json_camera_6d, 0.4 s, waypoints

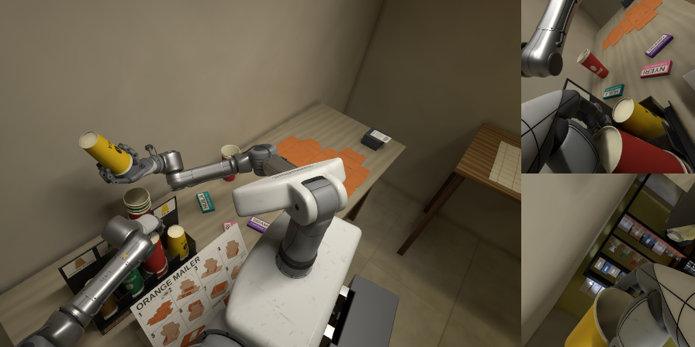R -445 -50 942, -23 -42 -88, -57 79 -23, 65, tips 12 11 134, 25 91 135, 6 94 136, -11 90 132. L -382 229 1090, -26 61 75, -43 62 -66, 56, tips 12 -11 133, 26 -84 136, 8 -84 136, -11 -45 62. Base. Camera 1164, 12 -72 -69
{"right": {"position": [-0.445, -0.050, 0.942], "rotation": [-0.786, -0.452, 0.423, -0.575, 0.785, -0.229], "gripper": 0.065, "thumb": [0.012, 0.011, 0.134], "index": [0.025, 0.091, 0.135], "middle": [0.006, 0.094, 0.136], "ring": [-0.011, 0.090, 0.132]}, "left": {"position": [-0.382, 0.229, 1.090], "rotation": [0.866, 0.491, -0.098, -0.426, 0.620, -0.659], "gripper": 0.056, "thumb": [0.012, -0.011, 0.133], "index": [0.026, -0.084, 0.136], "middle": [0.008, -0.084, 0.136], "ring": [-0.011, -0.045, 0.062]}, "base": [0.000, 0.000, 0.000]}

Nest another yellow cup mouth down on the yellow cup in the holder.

{"right": {"position": [-0.446, -0.050, 0.942], "rotation": [-0.786, -0.451, 0.423, -0.575, 0.786, -0.229], "gripper": 0.063, "thumb": [0.011, 0.013, 0.134], "index": [0.025, 0.090, 0.135], "middle": [0.006, 0.092, 0.135], "ring": [-0.011, 0.089, 0.132]}, "left": {"position": [-0.384, 0.246, 1.105], "rotation": [0.866, 0.490, -0.098, -0.425, 0.619, -0.661], "gripper": 0.043, "thumb": [0.011, -0.023, 0.133], "index": [0.025, -0.079, 0.135], "middle": [0.007, -0.079, 0.135], "ring": [-0.011, -0.046, 0.062]}, "base": [0.000, 0.000, 0.000]}
